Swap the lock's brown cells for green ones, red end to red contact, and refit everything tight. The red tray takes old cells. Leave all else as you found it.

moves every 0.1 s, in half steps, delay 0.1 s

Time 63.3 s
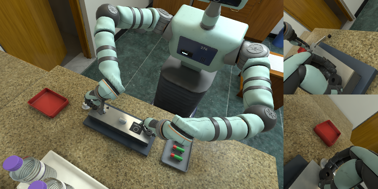C552 R462641338500600500411500546023t513521604i520556605m505556605e476570398 L522641310500600500578500437024t513479604i520442605m505442605e609602309

Rt501515496 Lt501489497
L500496502500498500500t500492498i500503500m500505499
R500496502500468500500t501513497 L500496502500466500500
R500496502500422500500m500496499 L500496502498420500500
R500496504500394498500t501512497i499496499 L502496502498396500500t500490498
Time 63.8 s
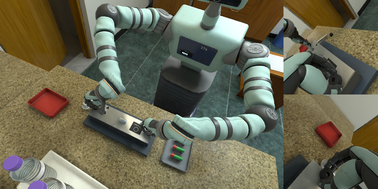C552 R462641338500600501404500529022t513522604i520555605m506556604e472571403 L522641310500600500589500454022t513478604i520443605m506443605e615600307

R500496504500386498500 L502496502500388500500i499504499m499506498
R500496502498384500500t500512497 L500496502502384500500
R500496502498382500500t499511497 L500496502500384502500
R502496502500384498500 L502496502500384502500i499503499m500506498
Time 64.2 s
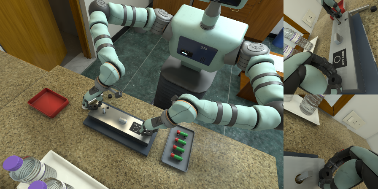C552 R462641339500600501410500456022t514522604i520556605m506556605e463575419 L521641310501600500596499527022t513477604i520444605m505443605e617591306

R502496502500386498500 L502496500500386502500
R502494502498390498500 L502496500500392500500
R502494502498398500500 L502494500500398500500
R500496500498400500500t499506499i500496499m500497499 L504494500498400500500t501494499i500502500m500504499
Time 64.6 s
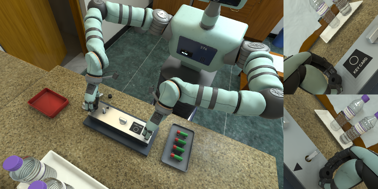C552 R462641339500600502475502403022t513523604i520558605m506557605e459580433 L521641310500600501543500590022t513477604i520443605m505443605e603582311

R502494500498396498500t500501500i500499500m500499500 L504494502500396500500t500498500i500501500m500501500
R504494500498420498500t500499500i500501500m500501500 L502494502500420500500t499500500i500499500m500499500
R504498502498502498500t500498500m500501500 L502498502498502500500t500501500i500498500m500498500
R504498502500576500500t500498500i500501500m500502500 L506498502500576500500t501502500i500498500m500498500
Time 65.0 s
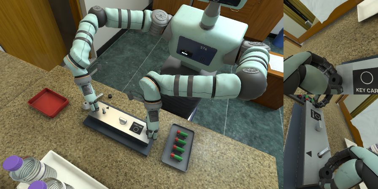C552 R462640338500600501544501410023t513522604i520559606m506557605e459588430 L521640310500600500474500596024t512479605i520443605m506442605e587575323

R506494502500600502500t500497500i500502500m500502500 L508496502500602500500t500503500i500497500m500498500
R506494500498602500500t500497500m500503500 L504498500500604502500i500497500m500498500
R504496500498604500500i499502500m500502500 L500500500500606502500
R502498498500610500500t500498500i500501500 L500498500500610500500t500502500
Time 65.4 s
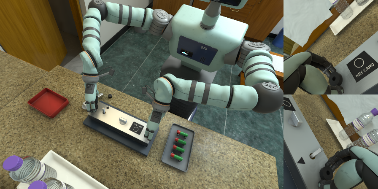C552 R462641339500600501479501402029t513520604i520561606m506560605e459580433 L522641310500600500539500592029t513481605i520439605m506439605e602582312

R502496498500614500500 L502496500500614500500m500499500
R502494498500616502500t500498500 L504496500502616502500
R502494500500616502500 L504496500502618502500
R504496500502616502500t500501500i500497500m500498500 L500494498500616502500t500498500i500501500m500502500
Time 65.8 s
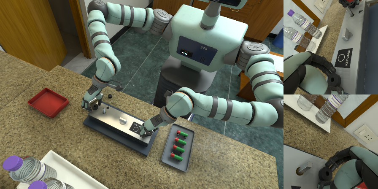C552 R462641339501600500412501452031t513518604i520562606m506561605e463577420 L522641310502600500595498531032t512483605i520438605m506438605e617591306

R504498502502614502500t500504500i500494500m500495500 L498496498500614504500t500494500i500504500m500506500
R504498502502606502500i500494500e562480406 L500496502502606504500
R504494502502534500500t500499500i500499500m499500500 L502496504502534502500i500504500m500504500
R502492502502446500500t500504499i500499499m500500499 L500496504500446500500t500498499i500499500m500501499
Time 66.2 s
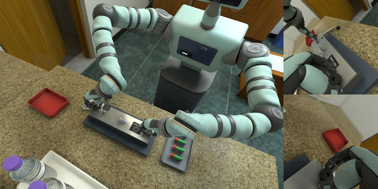C552 R462641338500600500406500534026t513519604i520557606m506558605e474571401 L522641310500600499586500448025t513479605i520441605m506442606e612600308

R502494506500402500500t501507499i499497499m500498499e455516568 L502494504498402500500t501494498i500501499m500503498
R502496506500392500500t501512498i499494499m500494499 L502494506500390502500t502490497i499503499m499505498
R502498502500388498500 L502494504500388502500i499505499
R500498500500384498500t499509498i499494499m500496499 L500496504500386502500t502491498m500506498
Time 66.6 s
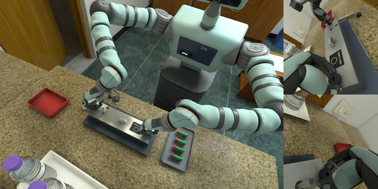C552 R462640339500600500403500476022t514521604i520556605m505556605e466573414 L522641310501600499600499506023t512477604i520442605m506442605e618592306

R500498502500384498500t499509498m500496499 L500494504500384502500m500506498
R502498504500386498500 L500494502500388502500
R502496504498390498500 L500494502500392500500
R500496502498398498500 L502494502498398500500
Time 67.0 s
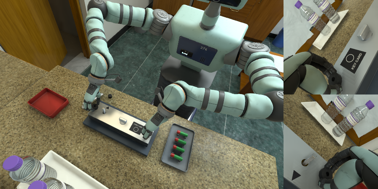C552 R462640338500600502456502410021t514522604i520556606m505556605e460579431 L521641310499600501560500580022t512477604i520442605m505443605e608583310

R500496502498402500500t499505499i500495499m500496499 L502494502498400498500t501494499i500502500m500503499
R500496502500398500500t500501500i500499500m500499500 L502494500500396498500t500498500i500501500m500501500
R502498500498420498500t500499500i499500500m500501500 L502494502500420500500t500501500i500499500m500499500
R502500500498500498500t500498500i499501500 L502496502498502500500t500501500i500498500m500498500
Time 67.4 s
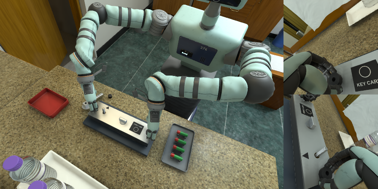C552 R462640339498600502532502405022t514523604i520558606m505557606e459585432 L521641310499600500486499599023t512478604i520442605m505444605e590575321

R502500502500574500500t499497500i500501500m500502500 L504498502498576498500t501501500i500497500m500498500
R506496502500600500500t500497500i500501500m500503500 L506496502500600498500t501502500i500497500m500497500
R508494500498602498500t500497500i500502499m500504500 L504496500500602500500i500499500
R504496500498606500500 L502498500500606500500t500502500
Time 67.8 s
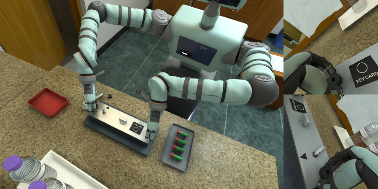C552 R462641339499600502499502400028t514520604i520560606m505560606e459582434 L521640310500600500520500598027t512480604i520440605m505440605e597578315

R500498500500610500500 L502500500500610500500t500502500m500499500
R500496498500614500500t499499500 L502498500502614500500i500499500
R502496498500616502500t499499500 L502498500502614500500t501502500
R502496500500614504500 L502496500500614502500
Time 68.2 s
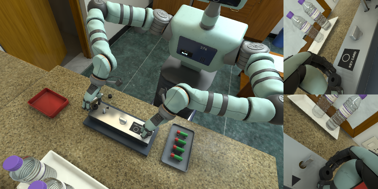C552 R462641339502600501425502433032t514518604i520562605m505562606e461577425 L521641310501600500586499551030t512482604i520439605m505439605e614588307

R502496500502612502500t499500500i500499500m500498500 L502496500500612502500t500499500i500501500m500501500
R502496500502612500500t499504500i500495500m500494500 L502496500502610500500t500495500i500504500m500505500
R504496502502608500500e562482402 L500498502502608500500
R504496502502576502500t500501500i500495500m500495499 L500498504502576502500t500496500i500504500m500505500
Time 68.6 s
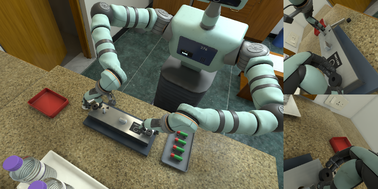C552 R462641338501600500401501514030t513518604i520561605m505560606e470573406 L522641310501600499595499468029t513481604i520440605m505440605e615597307

R502494502502532502500t501501500i500500499m500499499 L500496504502532502500t500499500i500499500m500501500
Rt501506499i500499500m500498499 Lt500495499i500501500m500502499
Lt500491497i500503499m500503498
Rt501505499 Lt500492498i500503499
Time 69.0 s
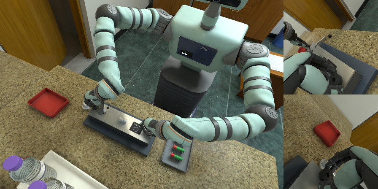C552 R462640338500600500411499546025t512519604i520557605m505556605e476570398 L521641310500600500578501437025t513479605i520442605m505443605e609601309

Ri500499500m500498500 Lt500495499i500501500m500501499
R502498502500488500500t501505499i500498499 L502496502498486500500t500495499m500502499
R502498502500446498500t501506499m500497499 L502496502498444500500
R500496502500406498500t501507499m500497499 L502496502500406500500t500493499i499502500m500504500
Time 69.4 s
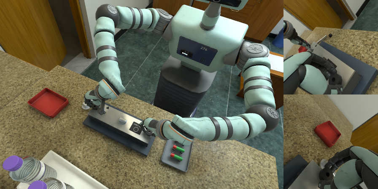C552 R462640338500600501410499543023t512520604i520557605m505556605e476570398 L522641310500600500581500441023t513478604i520443605m505442605e610600308

R500494502498392500500t500507499i500498500m500496499e449520582 L502496504500392500500i499503499m500504499
R502496502498390500500t499508499i500497500 L500496504500390500500t501492498i499504499m500505499
R502496502500390498500t499509498i499496500 L500496504502390502500t502491498i499505499m500506498
R500496502500390498500t499510498i499495499m500495498 L500496502500390502500
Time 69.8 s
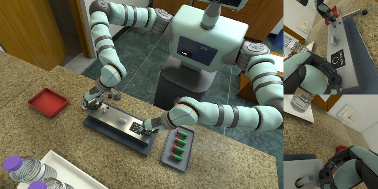C552 R462640338500600501405500467022t514521604i520557605m505555605e465574416 L522641310501600499599499514022t511477604i520443605m505443605e618590306

R500496502498388498500 L502494502500390500500t503491498
R502496504498388498500 L502494502500390500500
R502496504498394500500 L500494502498394500500
R500494502498400500500 L502494502498398500500
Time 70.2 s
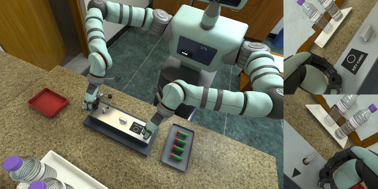C552 R462640338500600502462502407021t514522604i520557605m505556605e460579432 L521641310499600501556499583022t512477604i520443605m505443605e606581310

R500496502500402498500t499504499i500497499m500497499e494546488 L502494500498398498500t501495499i500502499m500502499
R500496500500396498500t500499500i500499500m500499500 L502494500500394498500t499500500i500499500m500499500
R502496500498442496500i499500500m500501500 L502494502498442498500t499501500
R504498500498532498500t500497500i499500500m500501500 L502498502498532498500t500501500i500498500m500498500
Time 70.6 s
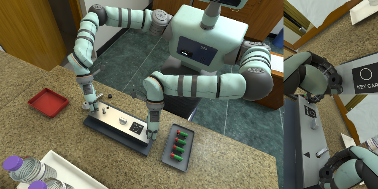C552 R461640339498600501538502408022t514523604i520559606m505557605e459587431 L521640310499600500480499598023t512478604i520443605m505443605e588573322

R506498502500590500500t499504499i499497499m500498499 L506498502500590500500t502495500i500501500m500502500
R508496502500602500500t499509498i500494499m500495499 L508496502500602500500t502491498i500504499m500505499
R504496500498576500500t500512497i499492498m500493498 L504496500500576500500t501488497i500506499m500506498
R500496500498500500500 L500498500500500500500
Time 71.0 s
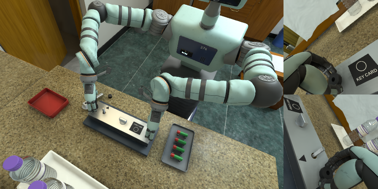C552 R462640339500600501486501401022t512523604i520558605m505557606e459581434 L522640310499600500533500594022t513477604i520442605m505443605e602579313

R500496502500432498500t502508498i499496499m500496498 L500498502500430500500
R498494502500402498500m500496498e497548480 L500496502500400498500t499493498i499503499m500503499
R502494502500396500500t500509498i500495499m500495498 L502494502500396500500t500492498i499504499
R506492500498428500500t498509498i499493499 L502492502500430500500t500490498m500504499
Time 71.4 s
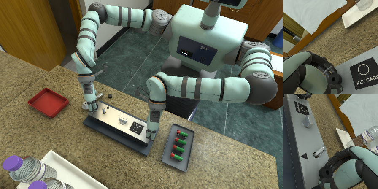C552 R461640339500600501525501403021t515524604i520559605m505556605e458586433 L521641310500600500494500600022t513477604i520443605m505443605e591575320

R508490500t498509498i499491498 L504490502500474500500t501489497m500505499
R510488502 L506488502
R510486502500498500500 L506488502i499504499
Rm500497499 Li499505499
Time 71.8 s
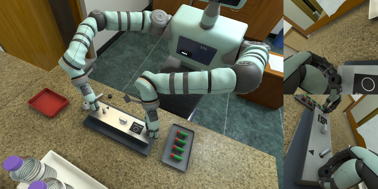C552 R461640338500600500554500416020t515524604i520559606m505555605e459590429 L521640310500600500463500593021t512477604i520443605m505443605e584572326

hold
hold
hold
hold
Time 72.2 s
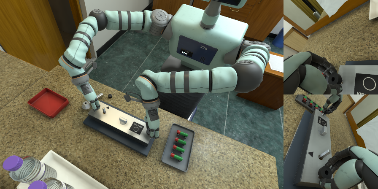C552 R462639339500600500554500416020t512524604i520558605m505555605e459590429 L521639310500600500463500593021t512476604i520443605m505443605e584572326

hold
Lt500494499i499504499m500504499
R506496500 L506498500
hold
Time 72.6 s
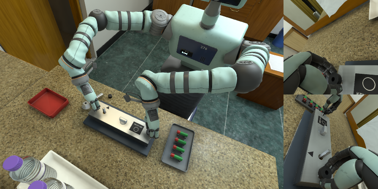C552 R462639338500600500554500416020t512524604i520558605m505555605e459590429 L521639310500600500463500593022t512477604i520443605m505443605e584572326

Rt502511497i499494499 L504496500i500503499
hold
hold
Rt501506498i500497499m500498499
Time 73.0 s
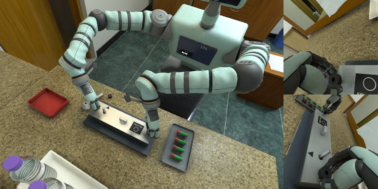C552 R462639338500600500554500416020t512523604i520558605m505555605e459590429 L522639310500600500463500593022t512477604i520443605m505443605e585572325

Rt500501500i500499500m500499500
Rt500499500i500501500m500501500
Rt500499500i500502500m500502500
Rt500499500i500503500m500503500
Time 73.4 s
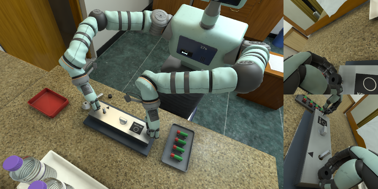C552 R462639338500600500554500416023t512522605i520558606m505555605e459590429 L522639310500600500463500593022t512477604i520443605m505443605e585572325

Rt500498500i500503500m500503500
Rt500497500i500504500m500504500
Rt500496500i500501500
hold
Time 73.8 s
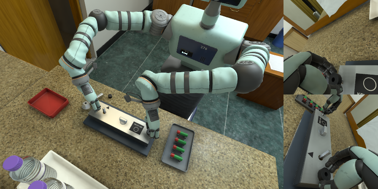C552 R462639338500600500554500416028t512520605i520562606m505559605e459590428 L522639310500600500463500593022t512477604i520443605m505443605e585572325

Rt501498500m500502501
R502498500500520500500
R502504502500562500500
R504506502502592502500
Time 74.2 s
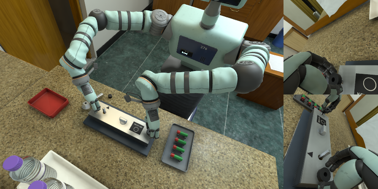C552 R462639338500600500549500413032t512517604i520562606m505562605e459589429 L522639310500600500463500593022t512477604i520443605m505443605e585572325

R506500502500600502500
R504496500498602500500
R504496500498604500500
R502496498500608500500
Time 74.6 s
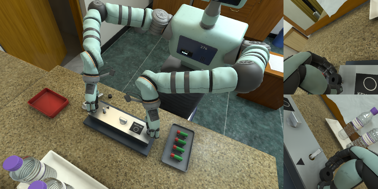C552 R462641339500600501477501403033t513517604i520562606m505562606e459582433 L522639310500600500463500593022t512478604i520443605m505443605e585572325

R500494498500610502500e517484429
R502494500500610502500
R502496500500610502500
R502496500502608502500t500505500i500494500m500495500e544478402
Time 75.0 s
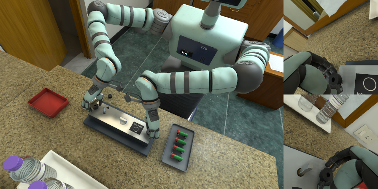C552 R462641338501600500413501451033t513517604i520562606m505562606e462578421 L522639310500600500463500593022t512478604i520443605m505443605e585572325

R502496500504604502500m500494500
R504494500502572502500t500505500i500495500
R504494502502490502500t501503499i500499499m500499499
R502494502502424500500t501506499i500498499m500498499
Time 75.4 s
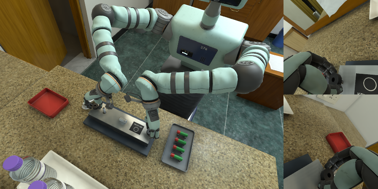C552 R462641338500600500402500520025t512520605i520556606m505557606e471573404 L522639310500600500463500593022t512478604i520443605m505443605e584572325

R502494504500398500500t500509498i499497499m500496498 Lt501491498m500504498
R502496504500392500500i499497499
R502496502500390500500t498510497i499495499m500495498
R500496502500390500500t496509498
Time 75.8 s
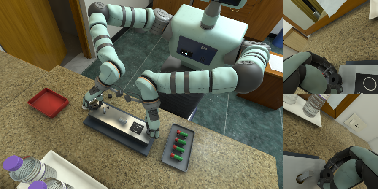C552 R462640338500600501412500453021t516522604i519556605m505556605e463578420 L522639310500600500463500593022t512478605i520443605m505443605e585572325

R500496502500390498500t493508498
R498494504500392498500t491508498i500496499
R498496502498394500500
R496496502498396500500
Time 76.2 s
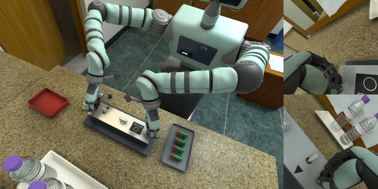C552 R463640338500600502475502403019t518523604i519555605m505556605e459582433 L522639310500600500463500593022t513478605i520443605m506443605e585572325

R496494500498396498500
R500494498498408498500t493508498e503538460
R504492498498448498500t494508498m501498500
R506490502t497508498i499492498
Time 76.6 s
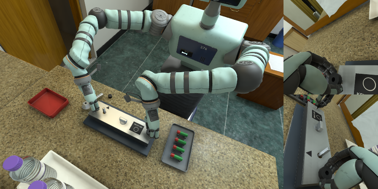C552 R462640338499600501548501412020t512523604i520557605m505554604e459589430 L521639310500600500463500593022t513477605i520443605m506443605e585572325

R506488502 Li499503500
Rt500508498
R504490502t502508498m500498499 Lt500491498
hold
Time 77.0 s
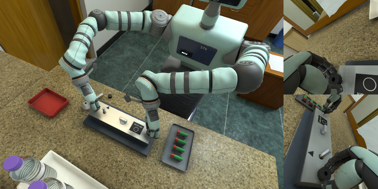C552 R462640338500600501554501416020t508523604i520557605m506555605e459590428 L521639310500600500463500593022t513477605i520443605m506443605e585572325

Rt504506499
Rm500498500
Rt503504499i500495499m500499500
Rt500501500i500499500m499500500
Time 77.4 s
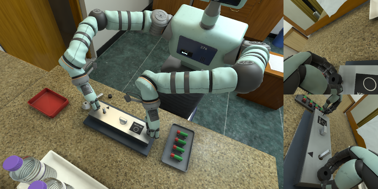C552 R462639338500600501554500416020t509523604i520556605m506554605e459589428 L522639310500600500463500593022t513477605i520443605m506443605e585572325

Rt499500500i500501500m500501500
Rt499499500i500502500m500502500
Rt499499500i500502500m501503500
Rt499498500i500503500m500503500
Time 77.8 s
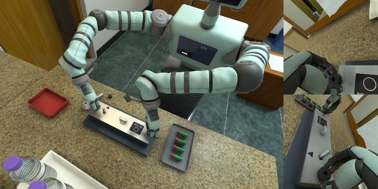C552 R462639338500600501554500416023t508521604i520558605m505555605e459589428 L522639310500600500463500593022t513477605i520443605m506443605e585572325

Rt500496500i500503500m500504500
Rt501497500m500504500
Rt503497500
Rt504499500
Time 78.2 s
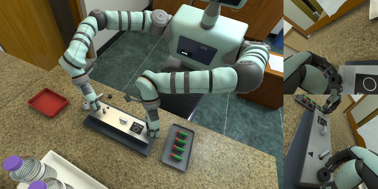C552 R462639338500600501554501416030t508518604i520561605m506560605e459589428 L522639310500600500463500593022t513477605i520443605m506443605e585572325

R504498500500512500500t503499500
R504504500500552500500
R502506502500588502500t501500500
R504502504500600502500
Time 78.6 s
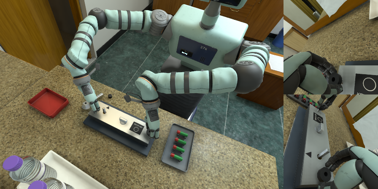C552 R462640338500600501538501407032t512517604i520562605m506561605e459588431 L522639310500600500463500593022t512477604i520443605m506443605e585572325

R506498502500602500500
R504496498498604500500
R502496498498608502500e510482454
R502494500500610502500
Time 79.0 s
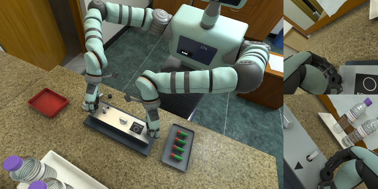C552 R462641339501600501462501408032t512517604i520562605m506561605e459580432 L522639310500600500463500593022t512477604i520443605m506443605e585572325

R502494500500610502500
R502496500502608502500e533478407 Lt499492498m500504499
R502496500502608502500t501503500i500496500m500497500
R502494500502606502500t501505500i500494500m500496500
